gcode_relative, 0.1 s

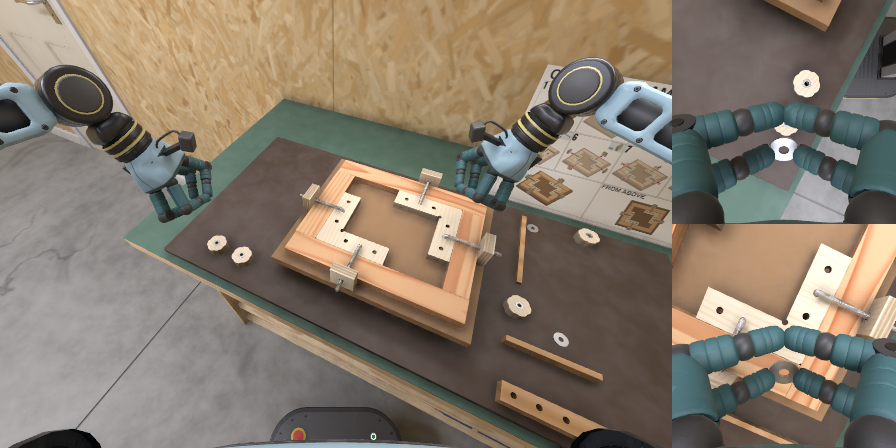R 495 -238 148, 0 42 -91, 100 -1 0, 0, tips 19 -6 108, 19 7 108, -19 14 109, -19 -15 110. L 469 237 149, 0 -42 -91, -100 0 0, 0, tips 19 6 108, 19 -7 108, -19 -14 109, -19 15 110. Base. Head 0 52. Camera 127 -2 528, 61 0 -79, 0 -100 0

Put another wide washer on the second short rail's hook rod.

T2 G91 G1 X0.4 Y0.3 Z-0.3
M100 (base) 2.8 10.6 -2.9
